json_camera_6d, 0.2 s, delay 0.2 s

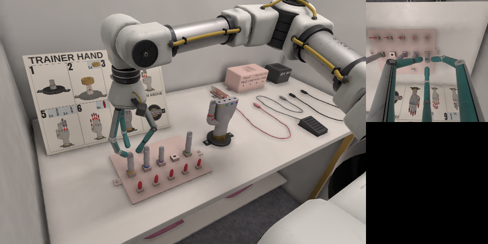R -140 72 621, -9 82 57, -100 -6 -6, 26, tips 0 -19 199, 17 10 199, -17 10 200. Camera 525, 8 -82 -56
{"arm": {"position": [-0.140, 0.072, 0.621], "rotation": [0.015, 0.568, -0.823, -0.996, -0.064, -0.063], "gripper": 0.026, "thumb": [0.000, -0.019, 0.199], "index": [0.017, 0.010, 0.199], "middle": [-0.017, 0.010, 0.200]}}

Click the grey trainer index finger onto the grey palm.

{"arm": {"position": [-0.143, 0.098, 0.639], "rotation": [0.023, 0.568, -0.823, -0.996, -0.059, -0.068], "gripper": 0.019, "thumb": [0.000, -0.015, 0.199], "index": [0.013, 0.008, 0.199], "middle": [-0.013, 0.007, 0.200]}}
